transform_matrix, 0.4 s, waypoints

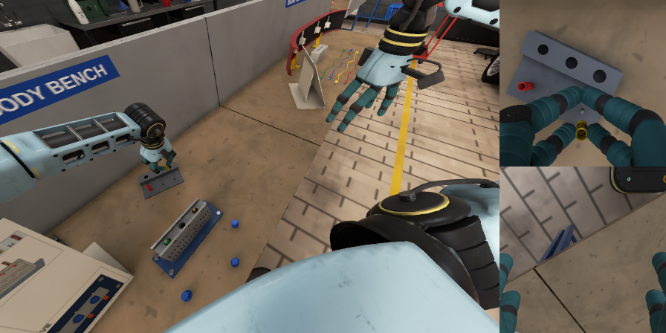R 314 -421 328, 0 0 -100, 0 100 0, 112, tips 19 -66 131, 19 66 131, -19 66 131, -19 -66 131. L 595 80 109, 30 17 -94, 50 -86 1, 0, tips 19 5 131, 19 -8 131, -19 -13 131, -19 11 131. Base. Camera 120 -35 569, 55 -27 -79, -45 -90 0
right matrix: -1.000 0.000 -0.003 0.314 0.000 1.000 0.003 -0.421 0.003 0.003 -1.000 0.328; gripper: 0.112; thumb: 0.019 -0.066 0.131; index: 0.019 0.066 0.131; middle: -0.019 0.066 0.131; ring: -0.019 -0.066 0.131
left matrix: 0.809 0.505 0.300 0.595 0.476 -0.863 0.167 0.080 0.343 0.008 -0.939 0.109; gripper: 0.000; thumb: 0.019 0.005 0.131; index: 0.019 -0.008 0.131; middle: -0.019 -0.013 0.131; ring: -0.019 0.011 0.131
base: 0.000 0.000 0.000

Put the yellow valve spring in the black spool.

right matrix: -1.000 0.000 -0.001 0.314 0.000 1.000 0.001 -0.421 0.001 0.001 -1.000 0.328
left matrix: 0.810 0.506 0.295 0.517 0.477 -0.862 0.169 0.078 0.340 0.004 -0.940 0.158; thumb: 0.019 0.003 0.130; index: 0.019 -0.003 0.128; middle: -0.019 -0.007 0.129; ring: -0.019 0.005 0.129
